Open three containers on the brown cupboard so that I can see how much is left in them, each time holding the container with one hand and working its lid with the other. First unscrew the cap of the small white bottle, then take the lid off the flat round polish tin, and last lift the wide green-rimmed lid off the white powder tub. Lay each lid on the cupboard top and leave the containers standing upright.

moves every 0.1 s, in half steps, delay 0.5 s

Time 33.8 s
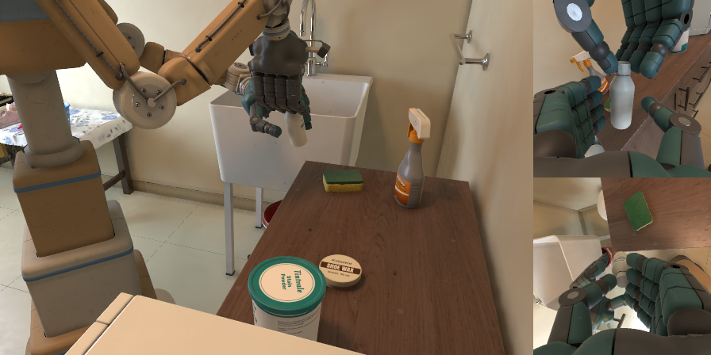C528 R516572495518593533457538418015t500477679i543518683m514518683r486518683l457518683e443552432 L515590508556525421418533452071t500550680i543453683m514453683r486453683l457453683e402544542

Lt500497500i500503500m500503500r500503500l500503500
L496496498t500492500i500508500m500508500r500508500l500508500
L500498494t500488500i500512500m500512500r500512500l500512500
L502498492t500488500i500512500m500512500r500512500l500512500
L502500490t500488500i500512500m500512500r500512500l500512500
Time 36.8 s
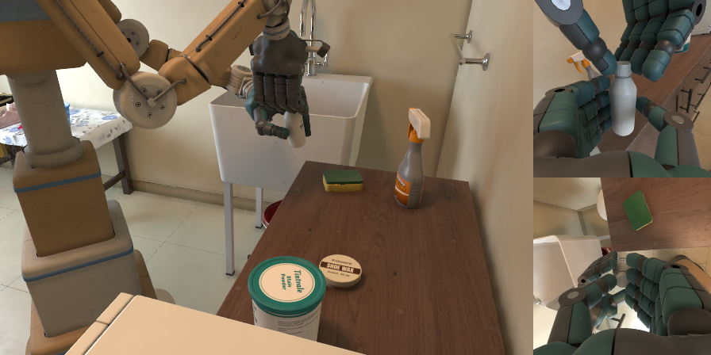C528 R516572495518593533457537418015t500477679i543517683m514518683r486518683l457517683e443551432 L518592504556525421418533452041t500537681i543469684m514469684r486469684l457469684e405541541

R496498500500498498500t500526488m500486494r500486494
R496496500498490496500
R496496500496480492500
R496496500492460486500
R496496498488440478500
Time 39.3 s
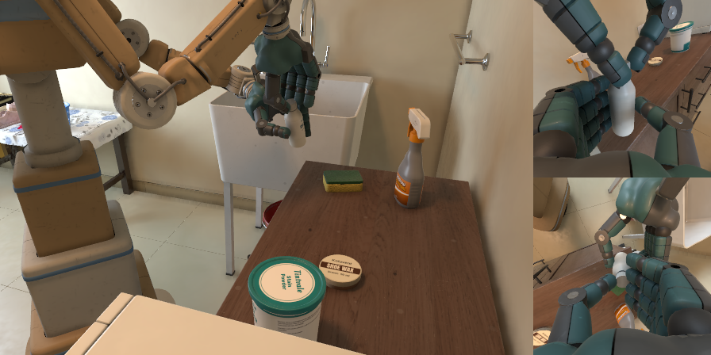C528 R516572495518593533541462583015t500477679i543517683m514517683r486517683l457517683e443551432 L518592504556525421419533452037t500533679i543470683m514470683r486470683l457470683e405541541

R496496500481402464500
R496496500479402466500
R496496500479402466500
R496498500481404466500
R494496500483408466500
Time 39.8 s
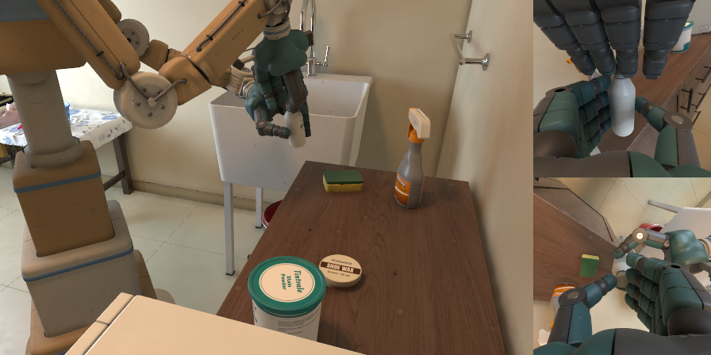C528 R516572495518593533455477587015t500477679i543517683m514517683r486517683l457517683e443551432 L518592504556525421419533452037t500534679i543470683m514470683r486470683l457470683e405541541

R494494500485418470500
R494492500488440478500
R494490498492462486500
R494490498496482494500
R496492498
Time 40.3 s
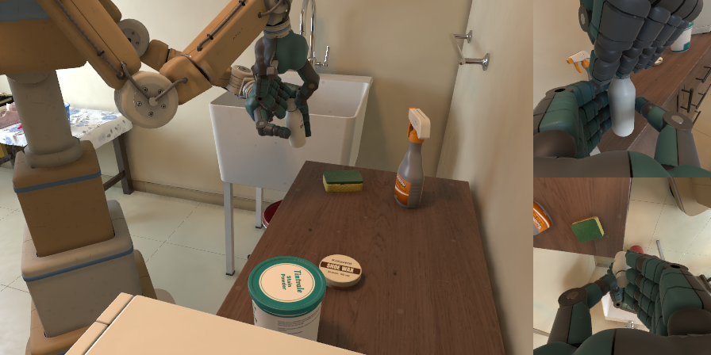C528 R516572495518593533402513516015t500477679i543517683m514517683r486517683l457517683e444551432 L518592504556525421419533452037t500533679i543470683m514470683r486470683l457470683e405541541

hold
R496494500
hold
hold
R494488496
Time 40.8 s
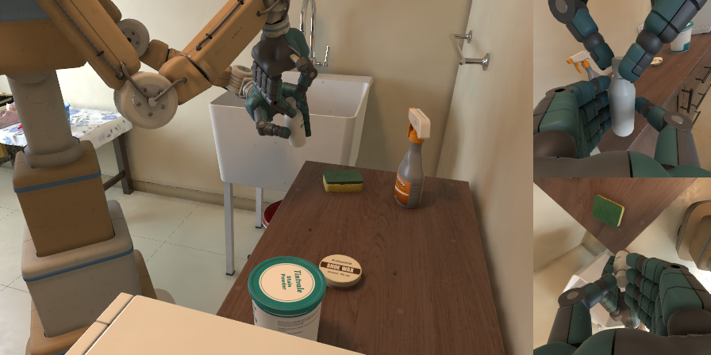C528 R515570495518592534411530466015t500476679i543517683m514517683r486517683l457517683e444551431 L518592504556525421419533452037t500533679i543470683m514470683r486470683l457470683e406541541

R494482490498502500500
R494482476494506502500 Lt500472491m500514496r500514496l500514496
R495492460492510504500t500526489m500485494r500485494
R499518442488514508500
R501548430486516510500
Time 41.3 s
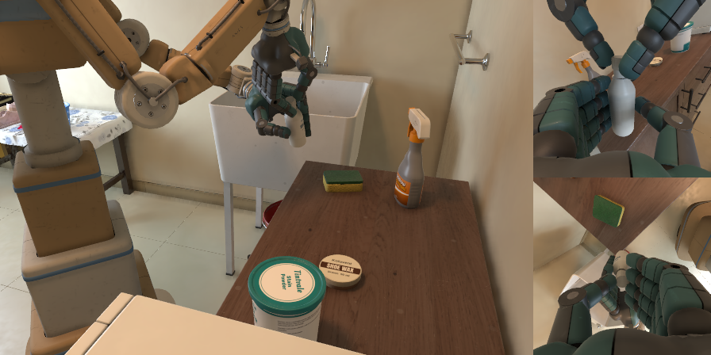C528 R515570495518593533411530466015t500476679i543517683m514517683r486517683l457517683e444551431 L518592504556525421419533452037t500533679i543470683m514470683r486470683l457470683e406541541

R503570432486516512500
R505584436486516510500
R505590444486516510500
R503594448486516510500
R503594452486516510500
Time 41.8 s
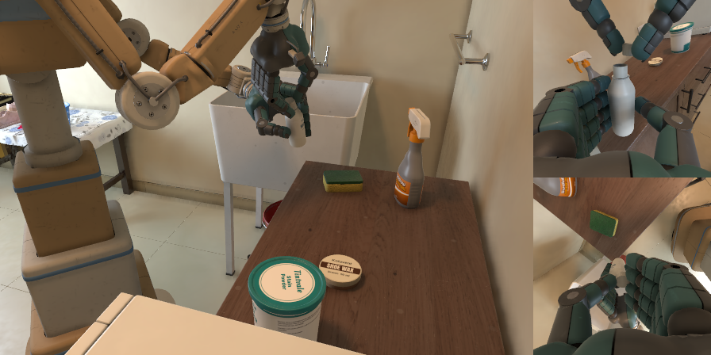C528 R515570486517595527408525471015t500477679i543517683m514517683r486517683l457517683e446550426 L518592504556525421419533452037t500533679i543470683m514470683r486470683l457470683e406541541

R503592458486516510500
R501584468488516510500
R498576478490514510500
R498560488492510506500
R498544496496506502500
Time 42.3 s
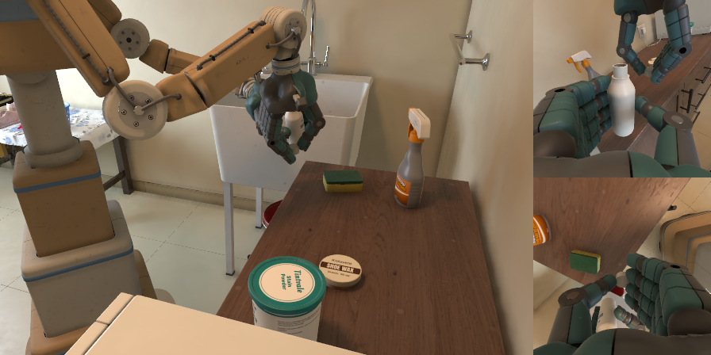C528 R517593468509599512402511483015t500477679i543517683m514517683r486517683l457517683e442552419 L518592504556525421419533452037t500533679i543470683m514470683r486470683l457470683e406541541

R496526500498502500500
R496514502
R496504502
R498500500
R498498500
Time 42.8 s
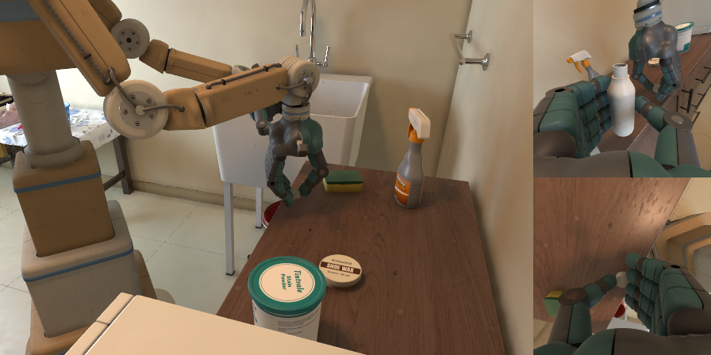C528 R517618460500600501400500496015t500477679i543517683m514517683r486517683l457517683e442552421 L518592504556525421419533452037t500533679i543470683m514470683r486470683l457470683e406541541

hold
hold
Rt500513496i500494498m500492497r500492497l500494498
Rt500499500i500501500m500501500r500501500l500501500
hold
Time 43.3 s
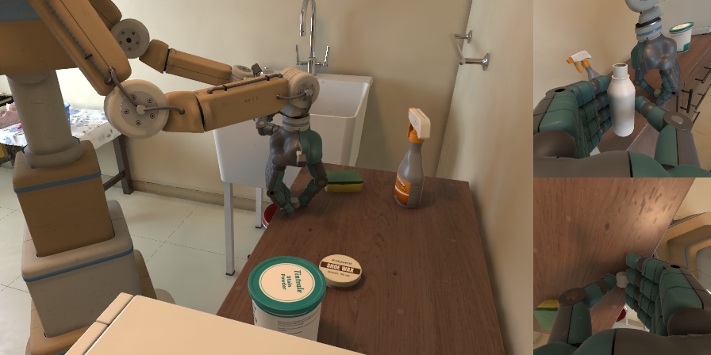C528 R517621460500600500400500496015t500477679i543517683m514517683r486517683l457517683e442552422 L518592504556525421419533452037t500533679i543470683m514470683r486470683l457470683e406541541

Rt500499500i500502500m500502500r500502500l500502500
Rt500499500i500502500m500502500r500502500l500502500
R496494500t500498500i500502500m500503500r500503500l500502500
R496486500t500491500i500510500m500511500r500511500l500510500
R498474500t500489500m500513500r500513500
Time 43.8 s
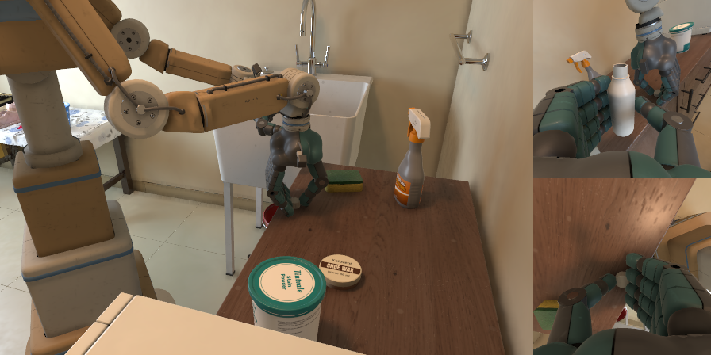C528 R517621460500600500400500496017t500475680i543518683m514518683r486518683l457518683e442552422 L518592504556525421418533452037t500533679i543470683m514470683r486470683l457470683e406541541

R498454504t500493500m500508500r500508500
R498436508502502498500t500498500m500503500r500503500
R498416514508504498500t500501500
R498402518510506498500
R500392518514508496500
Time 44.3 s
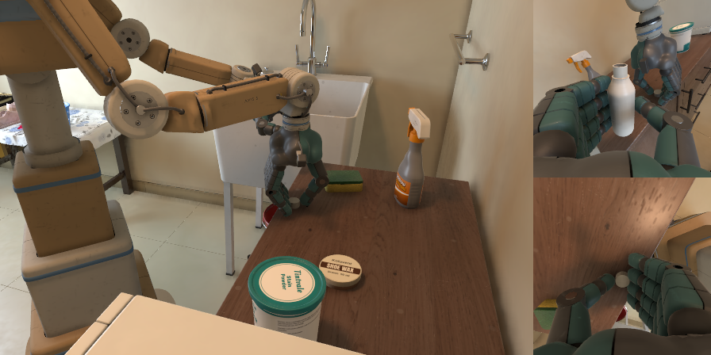C528 R517620460500600500400500496030t500470680i543526683m514526683r486526683l457526683e442552422 L518592504556525421418533452037t500533679i543470683m514470683r486470683l457470683e406541541

R496388518516510494500
R492388520516510494500
R489390528518510494500
R489398544520510494500
R489410560520512492500
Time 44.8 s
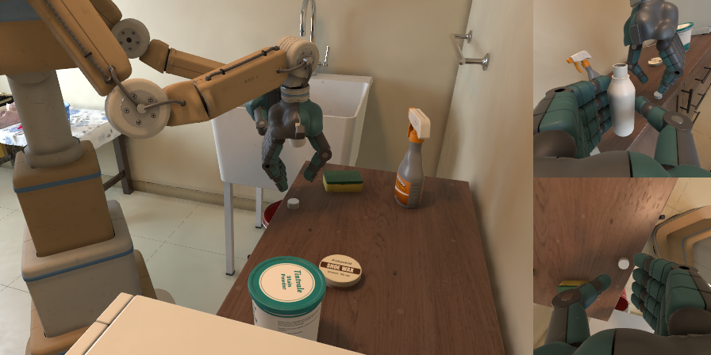C528 R517600463503600506400503500039t500466680i543530683m514530683r486530683l457530683e445551417 L518592504556525421418533452037t500533679i543470683m514470683r486470683l457470683e406541541

R489428578518512492500
R490448588516510492500
R494466584514506494500
R495482564510504496500
R495490534
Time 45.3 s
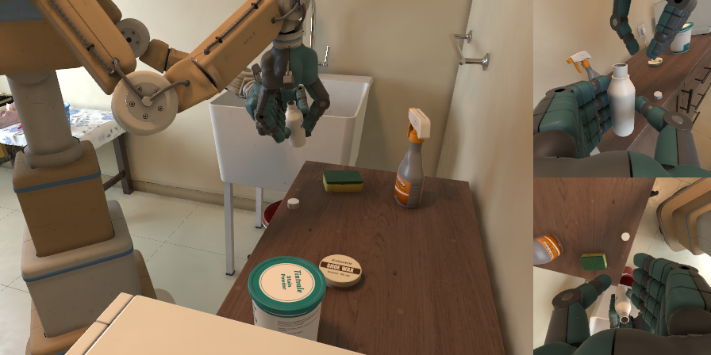C528 R516574470510597521401508509038t500466680i543530683m514530683r486530683l457530683e449547413 L518592504556525421418533452037t500533679i543470683m514470683r486470683l457470683e406541541

R496494510
Lt500473492m500515496r500515496l500515496
hold
hold
hold
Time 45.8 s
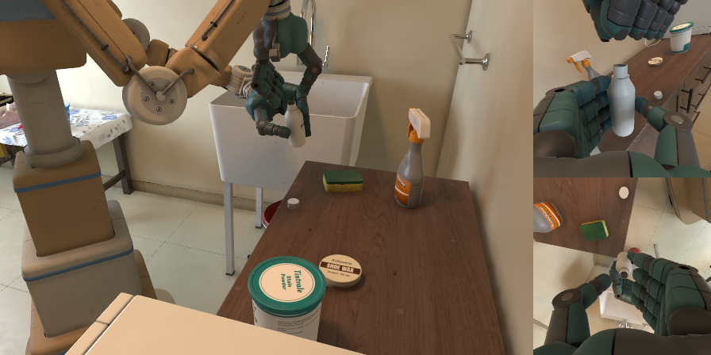C528 R515562491518593533402512519038t500466680i543530683m514530683r486530683l457530683e449549429 L518592504556525421418533452037t500533679i543470683m514470683r486470683l457470683e406541541

hold
R498506504
R500516508
R500528512
R502534516t500502500i500497500m500497500r500497500l500497500
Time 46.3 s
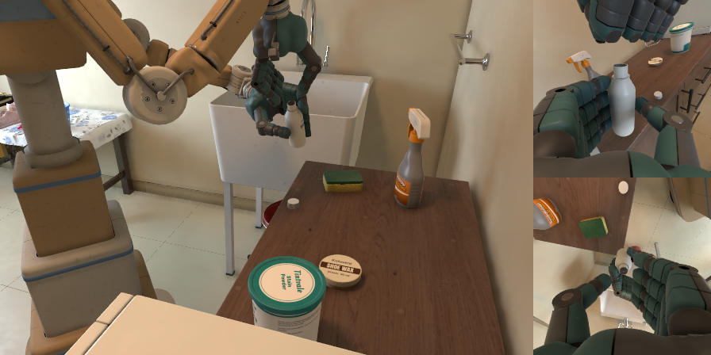C528 R515562491518593533402512519038t500466680i543530683m514530683r486530683l457530683e449548429 L518592504556525421419533452037t500534680i543471683m514471683r486471683l457471683e406541541

R502534514t500504500i500495500m500495500r500495500l500495500
R500526512
R500516508t500504500i500495500m500495500r500495500l500495500
R498506506t500504500i500495500m500495500r500495500l500495500
R498500502t500504500i500495500m500495500r500495500l500495500
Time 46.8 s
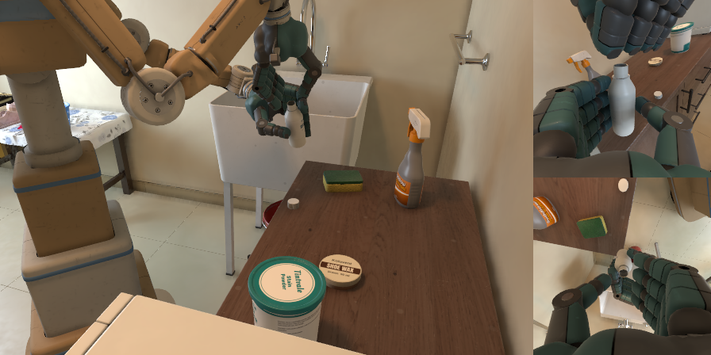C528 R515566493518593533402512519038t500466680i543530683m514530683r486530683l457530683e447549430 L518592504556525421419533452037t500534680i543471683m514471683r486471683l457471683e406541541

Rt500504500i500495500m500495500r500495500l500495500
Rt500504500i500495500m500495500r500495500l500495500
Rt500504500i500495500m500495500r500495500l500495500
Rt500504500i500495500m500495500r500495500l500495500
Rt500504500i500495500m500495500r500499500l500495500
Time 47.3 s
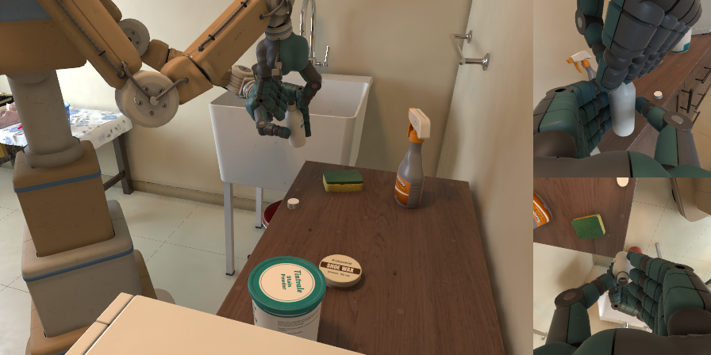C528 R516573496518593533402512518027t500471680i543523683m514523683r486523683l457523683e444551433 L518592504556525421418533452037t500534680i543471683m514471683r486471683l457471683e406541541

Rt500504501i500495500m500501500r500501500l500495500
Rt500499501i500495500m500501500l500495500
Rt500498500i500494500l500494500
hold
hold
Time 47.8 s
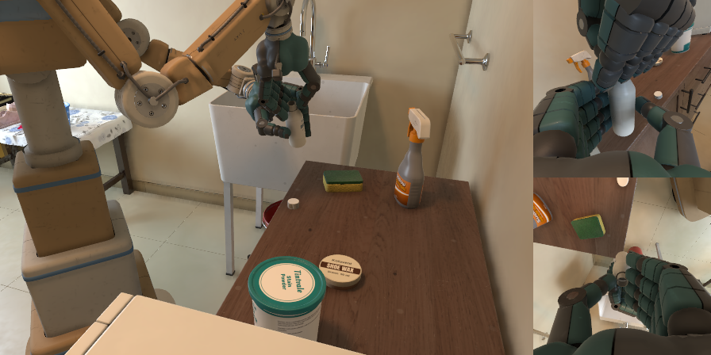C528 R516573496518593533402512519014t500476680i543516684m514516684r486516684l457516684e444551433 L518592504556525421419532452037t500534680i543471683m514471683r486471683l457471683e406541541

Ri500494500l500494500
hold
hold
Ri500493499l500493499
hold
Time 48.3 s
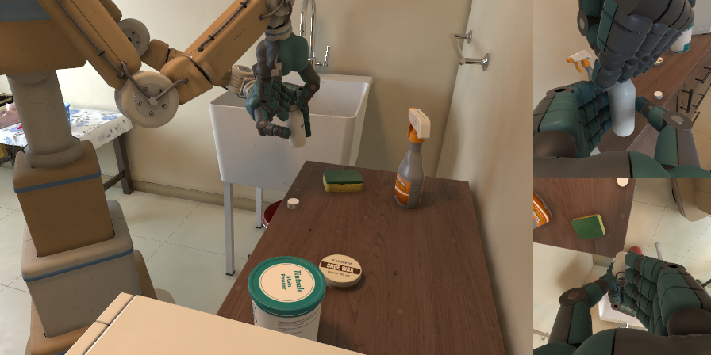C528 R516573496518593533402512519014t500475681i543515684m514515684r486515684l457515684e444551432 L518592504556525421418532452037t500534680i543471683m514471683r486471683l457471683e406541541

Ri500497499l500497499
Rt500506498i500496498m500496498r500496498l500496498
Rt500513495i500493497m500493497r500493497l500493497
Rt500520493i500491497m500491497r500491497l500491497
Rt500518493m500491497r500491497
R498496502i500492497l500492497 Lt500483495i500508498m500509497r500509497l500509497
L492494502t500497500i500501500m500501500r500501500l500501500
Lt500501500i500499500m500499500r500499500l500499500
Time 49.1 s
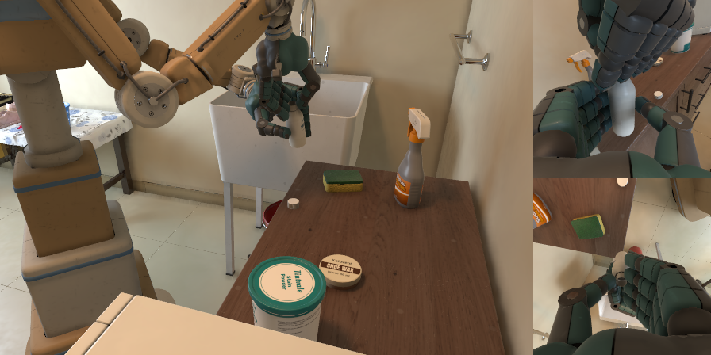C528 R516573496518593533402512518013t500475680i543514684m514514684r486514684l457514684e444551432 L518592504556525421418532452037t500534680i543471683m514471683r486471683l457471683e406541541

Lt500501500i500499500m500499500r500499500l500499500
Lt500502500i500499500m500499500r500499500l500499500
L492492502t500502500i500498500m500498500r500498500l500498500
L488490506t500508500i500492500m500492500r500492500l500492500
L482486514t500515500i500487500m500484500r500484500l500487500
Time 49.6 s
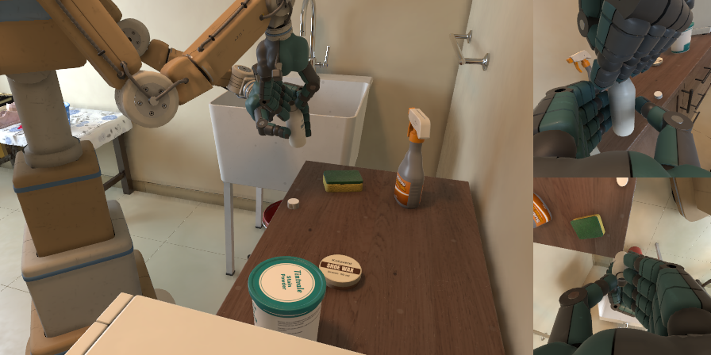C528 R516573496517593533402512518009t500478679i543513683m514513683r486513683l457513683e444551433 L518592504556525421418532452039t500534680i543470683m514470683r486470683l457470683e406541541

L476480524t500513500i500488500m500482499r500485499l500488500
L465472535t500508501m500491500r500491500
R494496494 L461468543t500504500i500497500m500497500r500497500l500497500
R492498480498500500500 L461470541
R491502456496498502500 L467474531
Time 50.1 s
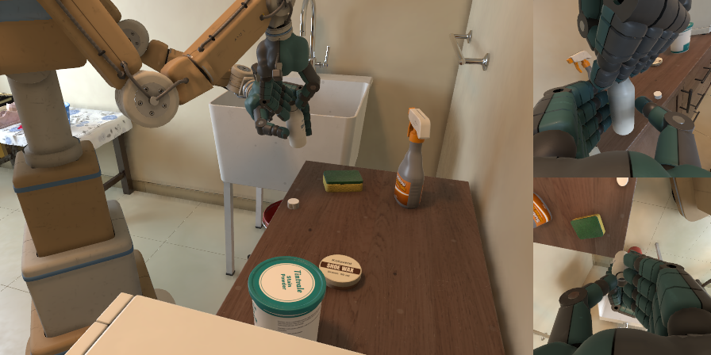C528 R517573496517593533402512518009t500478679i543513683m514513683r486513683l457513683e444551433 L517592505556525421418533452047t500538680i543465684m514465684r486465684l457465684e405542541

R489504428494496504500 L480484520
R486508404492494504500 L490490510
R484508394492494504500
R482508392490494506500
R482508392490492506500
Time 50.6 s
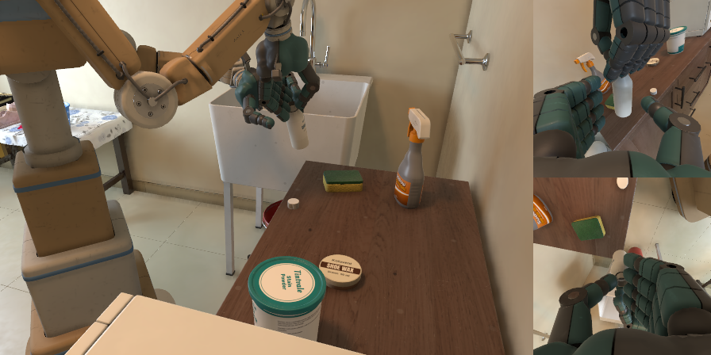C528 R516573494518593532402512518009t500478679i543513683m514513683r486513683l457513683e444551431 L509586514556526422419533452071t500550680i543453684m514453684r486453684l457453684e394549543

R482508394488492506500
R482508394488492506500
R482508394488492506500
R482512392486492506500
R482516396484490506500
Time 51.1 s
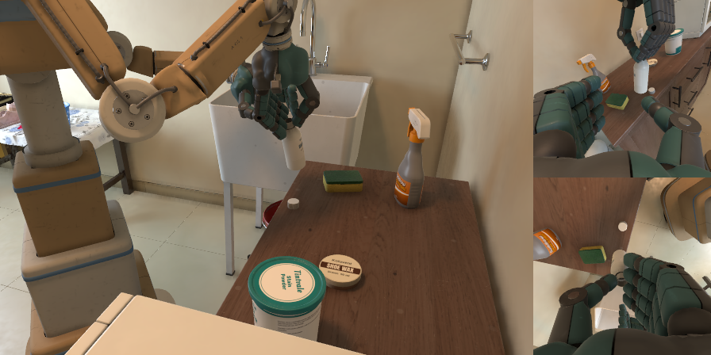C528 R512576466512596525401509512009t500478679i543513683m514513683r486513683l457513683e444548401 L507584517556525421418533452072t500550680i543453684m514453684r486453684l457453684e392550544

R484526406482490506500
R487532426482490506500
R489538452486492506500
R492538476490494504500
R494530492
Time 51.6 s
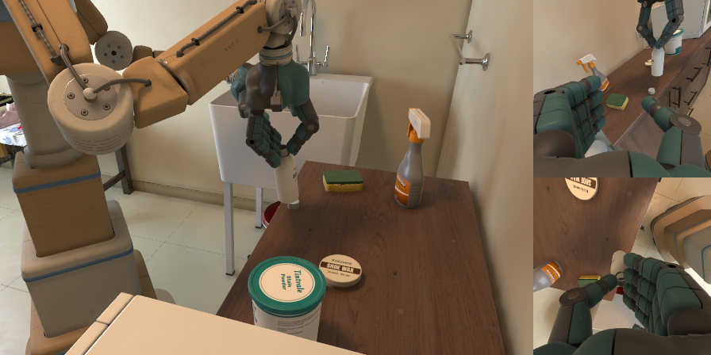C528 R508580436505599514400505504009t500478679i543513683m514513683r486513683l457513683e441536375 L507584517556525421418533452072t500550680i543453684m514453684r486453684l457453684e392550545

R498518500
R498508502
R498502500
hold
hold
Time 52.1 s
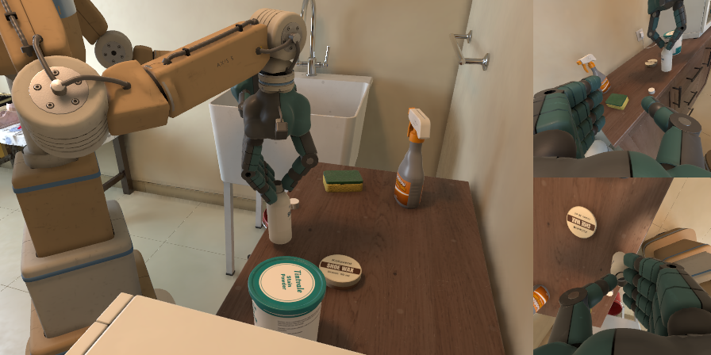C528 R506591421500600503400500496009t500478679i543513683m514513683r486513683l457513683e437538374 L507584517556525421418533452072t500550680i543453684m514453684r486453684l457453684e392550545

hold
hold
hold
R496494502 L498498502
hold
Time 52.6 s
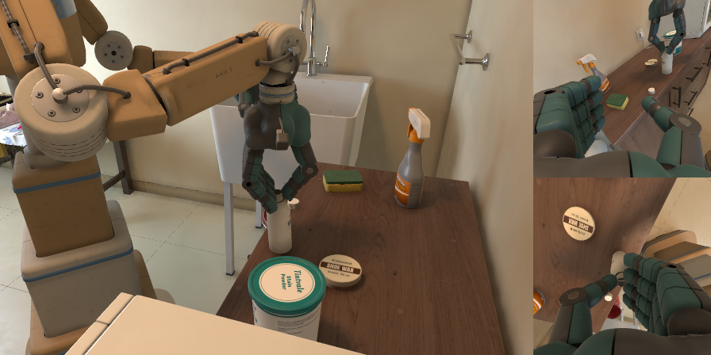C528 R506593421500600503400500496009t500478679i543513683m514513683r486513683l457513683e436539375 L507584517556525421418533452072t500550680i543453684m514453684r486453684l457453684e392550545

hold
Rt500515494m500491496r500491496
hold
hold
hold
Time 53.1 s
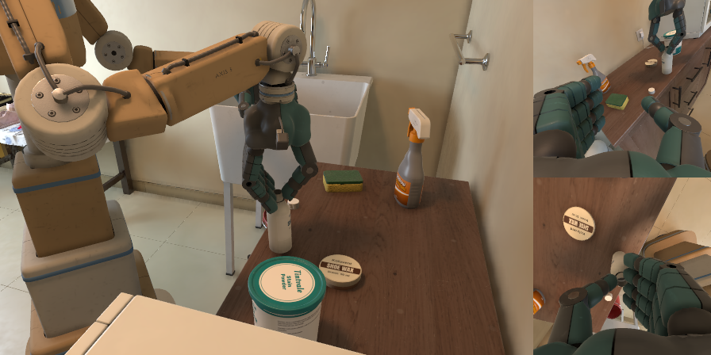C528 R506593421500600503400500496009t500478679i543513683m514513683r486513683l457513683e436539375 L507584517556525421418533452072t500550680i543453684m514453684r486453684l457453684e392550545

R498498502
R498500502
R496500500t500513495i500493497m500492497r500492497l500493497
R496500500t500506498i500497499m500497499r500497499l500497499
R496498500t500499500i500501500m500501500r500501500l500501500
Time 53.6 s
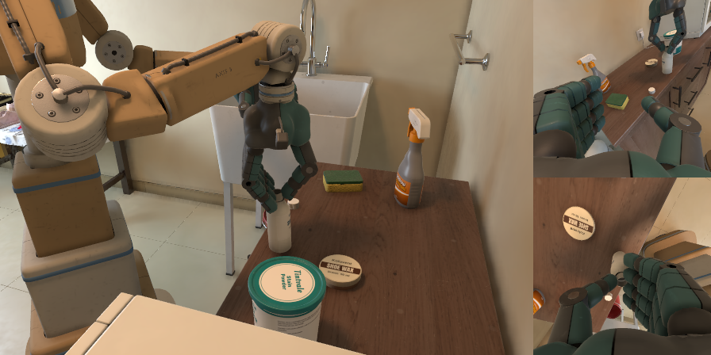C528 R506593421500600503400500496009t500478679i543513683m514513683r486513683l457513683e436539375 L507584517556525421418533452072t500550680i543453684m514453684r486453684l457453684e392549545

hold
Rt500499500i500502500m500502500r500502500l500502500
R496492500t500498500i500502500m500502500r500502500l500502500
R496482500t500496500i500505500m500505500r500505500l500505500
R498462500t500488500i500514500m500514499r500514499l500514500
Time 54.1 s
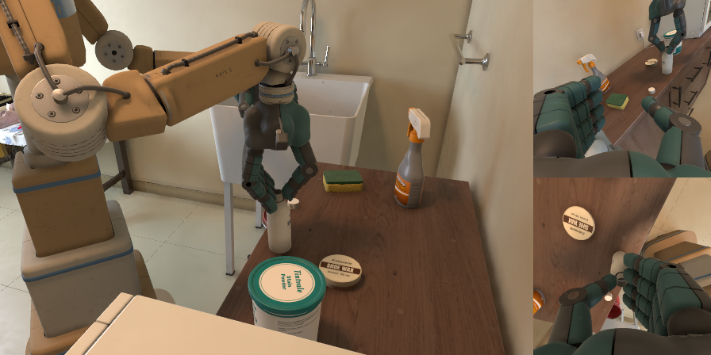C528 R506593421500600503400500496010t500477679i543513683m514513683r486513683l457513683e436539375 L507584517556525421418533452072t500550680i543453684m514453684r486453684l457453684e392549545

R498442502t500488501i500514500m500515500r500515500l500514500
R496438502t500491501m500510500r500510500
R496444500t500497500
R498462500t500501500
Rt500502500
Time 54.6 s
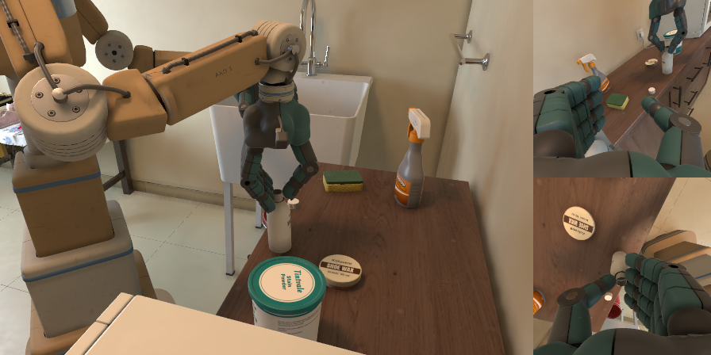C528 R506592421500600503400500496017t500474680i543516684m514516684r486516684l457516684e436538374 L507584517556525421418533452072t500550680i543453684m514453684r486453684l457453684e392549545

R496496502500500500500
hold
R496496500t500499500i500502500m500502500r500502500l500502500 Lt500502500i500498500m500498500r500498500l500498500
R500496498500512500500t500493500i500508500m500508500r500508500l500508500 L492504508494496504500t500507500i500493500m500493500r500493500l500493500
R504496496500528500500t500487500i500513500m500513500r500513500l500513500 L488516518486490512500t500513500i500488500m500488500r500488500l500488500
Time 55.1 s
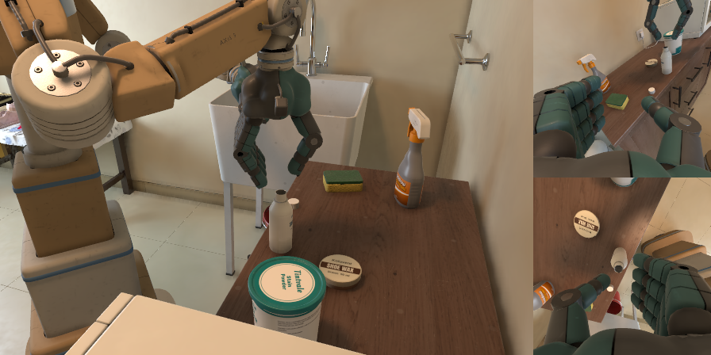C528 R506579421500600503400501496040t500464680i543530684m514530684r486530684l457530684e441531369 L507584517556525421418533452072t500550680i543453684m514453684r486453684l457453684e392549545

R508496494500550500500t500483500i500516500m500516500r500516500l500516500 L481536536474478524500i500489500m500489500r500489500l500489500
R514496490498570500500t500481500i500518500m500518500r500518500l500518500 L477550550463470533500
R518498488498584500500t500480500i500518500m500518500r500518500l500518500 L473552552461470533500
R520500488500592500500t500484500i500514500m500514500r500514500l500514500 L477542544465474527500
R522502486500596498500 L483526528478482518500
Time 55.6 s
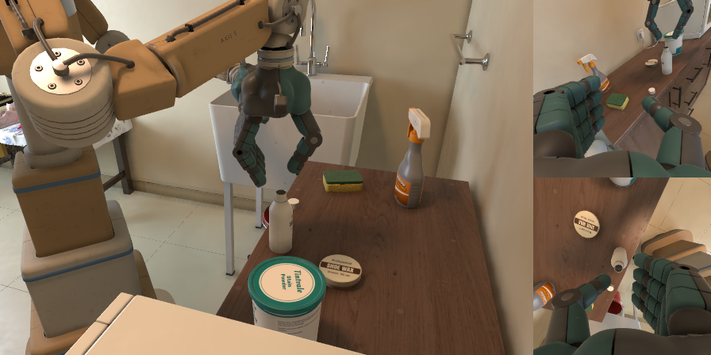C528 R506579421500600503400500502046t500463680i543535684m514535684r486535684l457535684e442531369 L507585518557524422419529450078t500553680i543449684m514449684r486449684l457449684e391550546

R524504484498594498500 L492510512490492508500
R524506484498594500500 L496502504496498502500
R524508484500594500500
R526510486500594500500
R526514484500594500500
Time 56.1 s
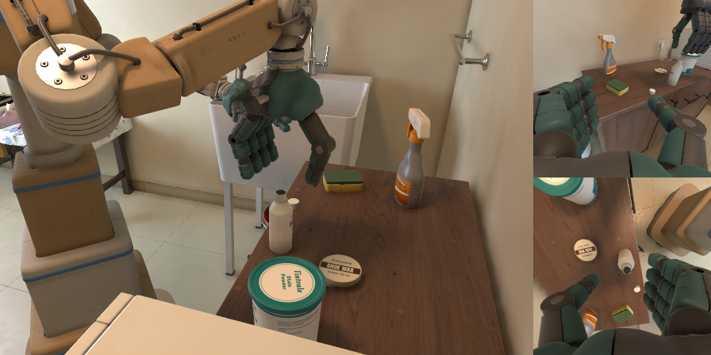C528 R511579418501600502421500562090t500442681i543558684m514558684r486558684l457558684e443530369 L502597529569518430430492429096t500562680i543440684m514440684r486440684l457440684e385553548

R524516482500594500500
R524518480500594498500
R524522480500594498500 L496494500
R524526480500594500500
R524528478500594500500
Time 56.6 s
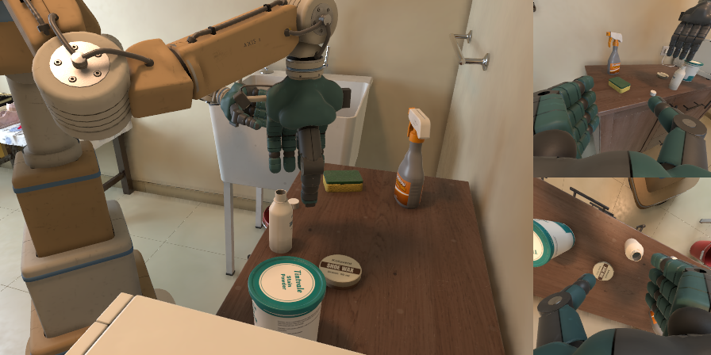C528 R518582414501600500499500600099t500436680i543561684m514561684r486561684l457561684e447530372 L502599531571517431433486427097t500563680i543440684m514440684r486440684l457440684e384553549

R524530476500594498500
R520536474500592498500
R521538472500592498500
R519540472498590498500 L496496500
R515542472498586498500
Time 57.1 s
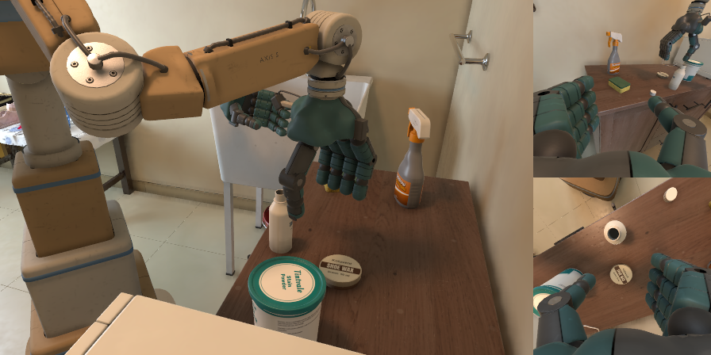C528 R526589408500600500578501563099t500436680i543561684m514561684r486561684l457561684e450530375 L501599531571517431433486427097t500563680i543440684m514440684r486440684l457440684e384553548

R510534478500568498500
R506522484500546496500
R502510492500524496500
hold
hold
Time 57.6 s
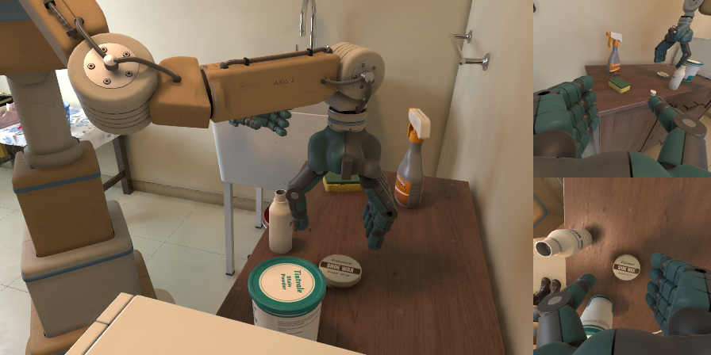C528 R533602400499600500596501472099t500436680i543561684m514561684r486561684l457561684e453531380 L501599531571517431433486427097t500563680i543440684m514440684r486440684l457440684e384553548

R496494502498500500500
hold
hold
hold
R496504502
